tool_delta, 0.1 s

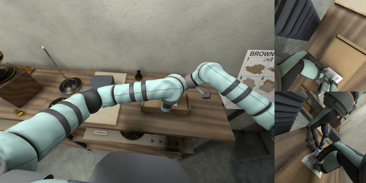R 172 499 326, -1 100 0, -99 -1 11, 14, tips 12 26 104, 17 52 106, 4 52 105. L 133 493 299, 24 67 71, 8 -74 67, 0, tips 13 -30 104, 18 -42 105, 1 -44 105. Base. Head 6 50. Camera 576, -1 81 59, 100 1 0

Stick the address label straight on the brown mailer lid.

R499499504501500500501t500500500i500501500m500501501 L500500500500500500517t500509500i500487499m500488499 B500500500
